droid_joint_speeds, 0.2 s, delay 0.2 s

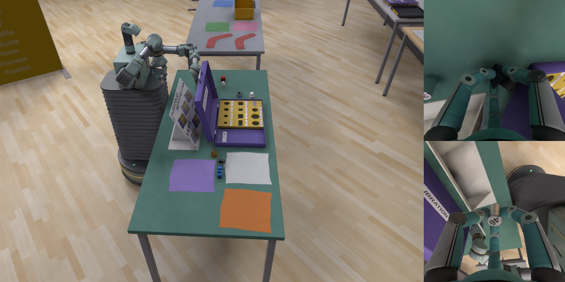R joints 152 59 -104 117 -99 139 58, 300 -300 340, 5 0 -100, -65 76 -3, 20, tips 0 -18 146, 16 10 147, -15 9 146. L joints 90 3 -95 86 -133 91 95, 542 -95 26, 28 -13 -95, 79 60 15, 20, tips 0 24 145, 5 -3 146, -20 -13 145. Torso joints 253. Base. Camera 764 -2053 1354, -8 75 -66, 100 7 -4

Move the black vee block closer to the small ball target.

[0.00, 0.00, 0.01, 0.01, 0.01, 0.00, 0.01, 0.96, 0.000, 0.000, 0.000, 0.000, 0.000, 0.000, 0.000, 0.000, 0.000, 0.12, 0.17, 0.04, 0.41, 0.00, 0.14, 0.16, 0.99, 0.000, 0.033, 0.024, 0.037, -0.025, 0.044, -0.040, -0.019, 0.035, 0.000, 0.000, 0.000, 0.00]
